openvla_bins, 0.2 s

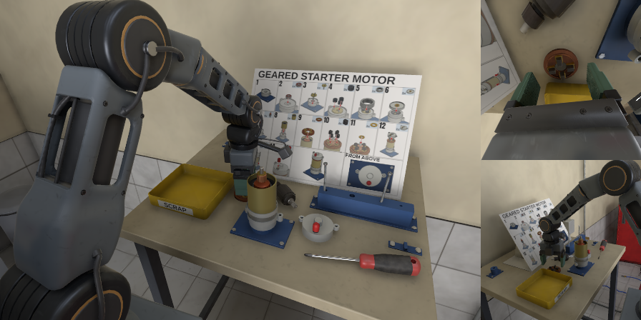R 14 50 742, 5 86 51, -16 51 -84, 82. Base. Camera 471, -6 -86 -51

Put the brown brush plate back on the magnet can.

129 140 135 128 128 128 222 128 128 128
